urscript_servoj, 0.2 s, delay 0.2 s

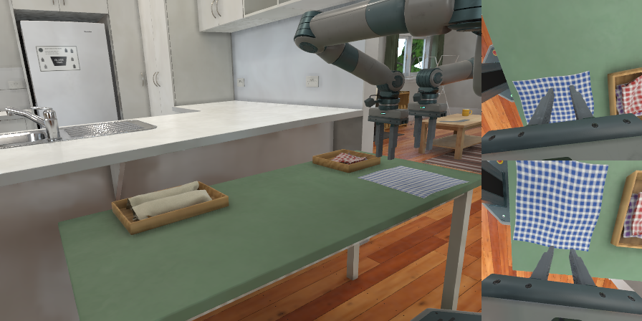R joints 65 56 -91 130 66 -83 -11, 424 -262 108, 0 1 -100, 100 -5 0, 38. L joints 91 6 -119 113 78 -63 17, 436 -36 108, 1 0 -100, 100 -5 1, 39. Torso joints 739. Base. Camera -260 1013 413, 82 -51 -25, -54 -84 -5
servoj([1.1403, 0.9796, -1.5844, 2.2771, 1.1442, -1.4438, -0.1940]) # right
rq_move(179) # right
servoj([1.5895, 0.1073, -2.0803, 1.9747, 1.3628, -1.0995, 0.2913]) # left
rq_move(178) # left
set_torso([0.739])
set_base([0.000, 0.000, 0.0000])

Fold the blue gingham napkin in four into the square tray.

servoj([1.0223, 1.0220, -1.6382, 2.2959, 0.9960, -1.3708, -0.1786]) # right
servoj([1.4932, 0.1164, -2.1507, 2.0268, 1.2018, -1.0877, 0.4000]) # left
set_base([0.000, 0.000, -0.0001])
